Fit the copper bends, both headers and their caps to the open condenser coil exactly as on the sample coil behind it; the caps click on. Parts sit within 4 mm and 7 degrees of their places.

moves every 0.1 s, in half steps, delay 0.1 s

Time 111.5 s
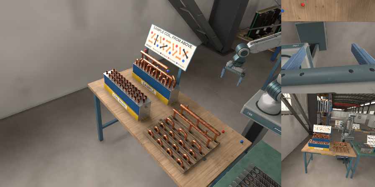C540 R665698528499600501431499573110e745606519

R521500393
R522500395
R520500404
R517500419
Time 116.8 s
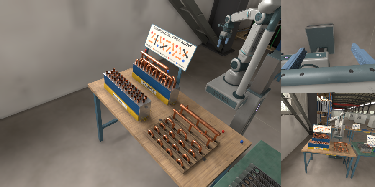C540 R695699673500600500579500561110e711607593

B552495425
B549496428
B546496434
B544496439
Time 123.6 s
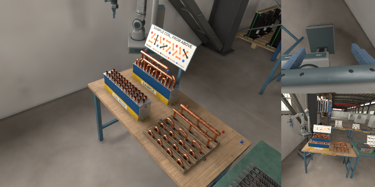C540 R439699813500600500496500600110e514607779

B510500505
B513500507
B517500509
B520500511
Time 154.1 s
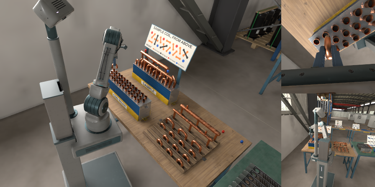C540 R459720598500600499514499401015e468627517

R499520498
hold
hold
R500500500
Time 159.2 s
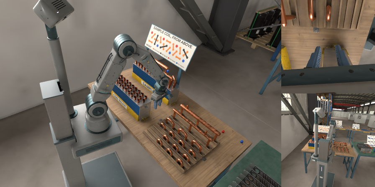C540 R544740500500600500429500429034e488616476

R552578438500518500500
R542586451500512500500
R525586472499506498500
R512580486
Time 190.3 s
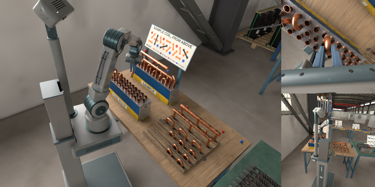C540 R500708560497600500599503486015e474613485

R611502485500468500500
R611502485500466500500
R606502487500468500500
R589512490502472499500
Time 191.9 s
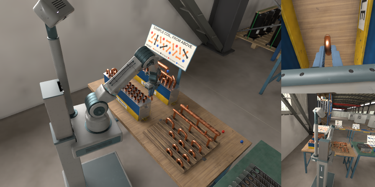C540 R535761556498600498579503562015e513641496

R499534498
R500514500
hold
R500500500
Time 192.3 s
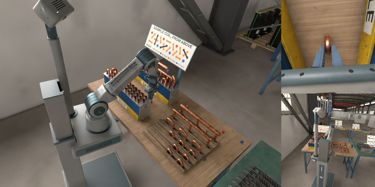C540 R535768556498600498578503562015e516646499

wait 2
R500504500
R500508500
R500512500
R500512500
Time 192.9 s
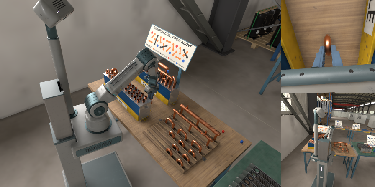C540 R535769556498600498578503562015e516646500

R500512500
R500500500
hold
hold
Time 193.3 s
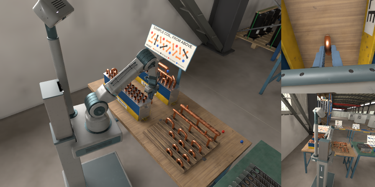C540 R535769556498600498578503562015e516647500

hold
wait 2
R500500500500500500519
hold
hold
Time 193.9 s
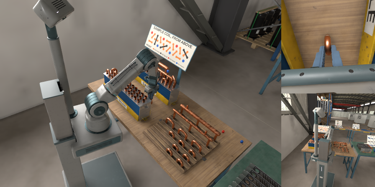C540 R535769556498600498578503562020e516647500

hold
R500494500
R500480500
R500464500
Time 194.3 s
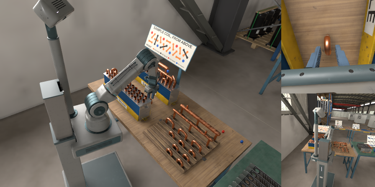C540 R535769556498600498578503562034e516646500

R502450499501500497500
R502456499
R499478498503500497500
R499504498
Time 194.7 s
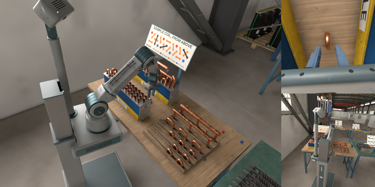C540 R535760556499600499578501562034e513641497

R499518498
R500518500
R500510500
hold
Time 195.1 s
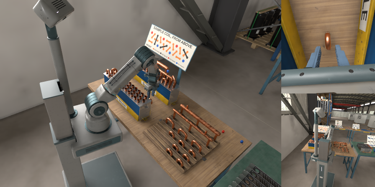C540 R535763556500600500578500562034e513642497

hold
R500512500500500500494
R500522500
R502530499
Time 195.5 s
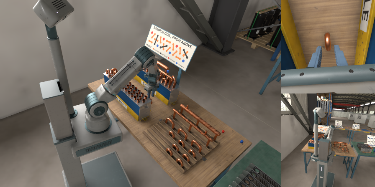C540 R535764556500600500578500562028e514642498

R501530497
R499526498
R498516501
R500508500
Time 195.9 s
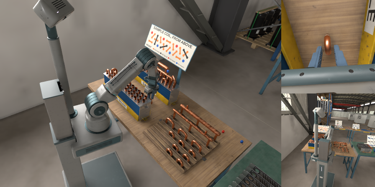C540 R535770556500600500578500562028e515646500

hold
hold
hold
R500498500500500500472
hold
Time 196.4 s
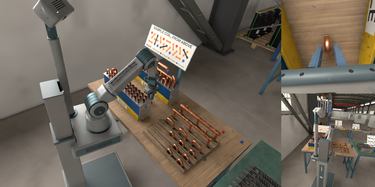C540 R535771556500600500578500562028e516646500

hold
hold
R500492500
R500476500
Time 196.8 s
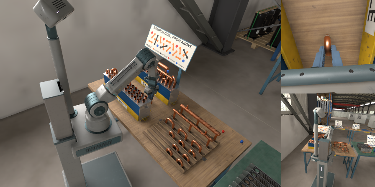C540 R535770556500600500578500562015e516646500

R496446500502504499500
R487416501502508499500
R475400502500518500500
R460404504498530501500
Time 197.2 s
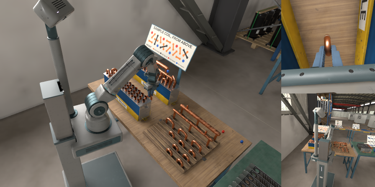C540 R534758556501600501581499559015e512640497

R450412506498538501500
R444416507500540500500
R442416508500542500500
R442418508500542500500
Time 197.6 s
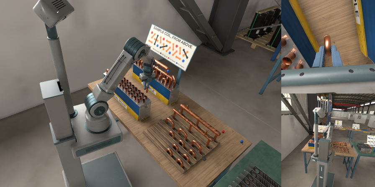C540 R523740557501600500593499536015e499628493

R440422508498540501500
R433428507498540501500
R425436508500540500500
R417448510500540500500
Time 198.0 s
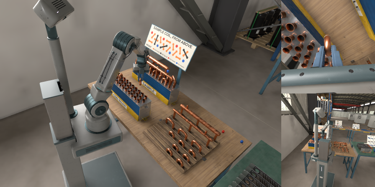C540 R510724559501600500600499507015e486619490

R411462510500540500500
R404474511500540500500
R403484512500538500500
R403490512501536502500
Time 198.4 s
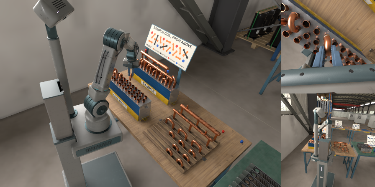C540 R492717561501600500598499479015e473613488

R417508510501528502500
R441534506500516500500
R468548503500506500500
R489544500
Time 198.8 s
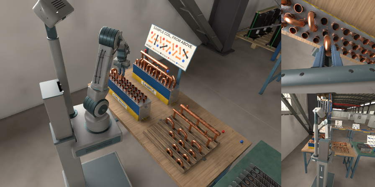C540 R476720563501600500593499463015e468613489

R498526501
hold
R500502500500500500500
hold
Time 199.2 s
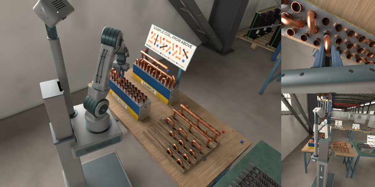C540 R476725563500600500593500463015e469614492

hold
R500504500
R500510500
R500518500
R500522500
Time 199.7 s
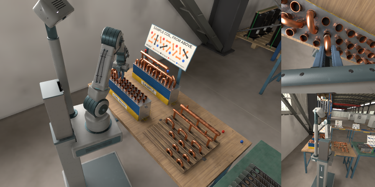C540 R476727563500600500593500463015e470614493

R499522498
R500518500
R500510500
hold
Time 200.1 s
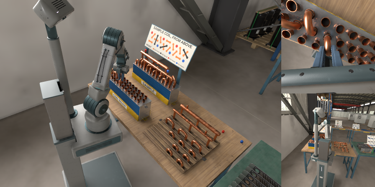C540 R476731563500600500593500463015e471615495

hold
R500500500
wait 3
R500500500500500500519
hold
hold
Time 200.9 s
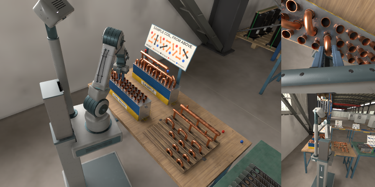C540 R476731563500600500593500463032e471615495

hold
R500494500
R500480500
R505462496500502500500
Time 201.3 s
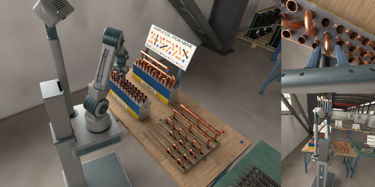C540 R476730563500600500593500463034e471615495

R512442486500504500500
R527440471500508500500
R548464451500520500500
R564492437500530500500
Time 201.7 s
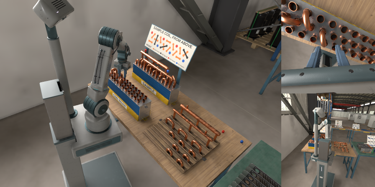C540 R479719559500600500591500459034e467612488

R565508435500536500500
R561510439500538500500
R557512440498540501500
R559512440498540501500
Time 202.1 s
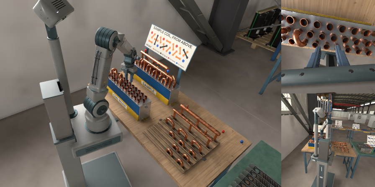C540 R492720546500600500578500437034e465610481

R559512440500540500500
R559512440500540500500
R559512440499540498500
R560512441499540498500
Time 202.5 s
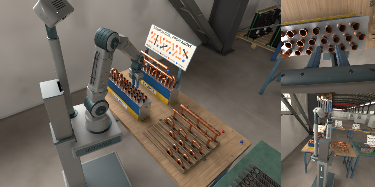C540 R505723534499600500557500418034e466609477

R560512441500540500500
R559512440500540500500
R559512440500540500500
R557512440499540498500
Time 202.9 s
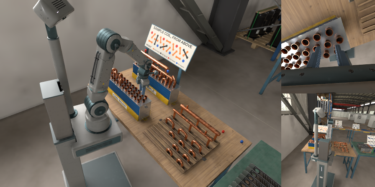C540 R517726521500600500531500405034e469609475

R560514441499540498500
R560516441500540500500
R558518442500540500500
R558522442500540500500
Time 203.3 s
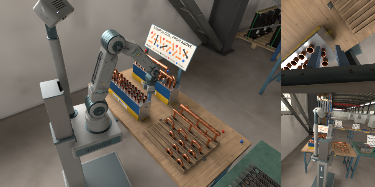C540 R529729509500600501503501400034e474610474

R556526443497540499500
R556528443497540499500
R555530446499540498500
R555534446500540500500
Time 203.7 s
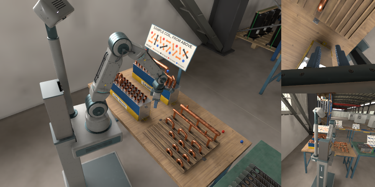C540 R541734498500600500474500403034e482613474

R555536446500540500500
R555536446500540500500
R553536447499540498500
R553536447499540498500
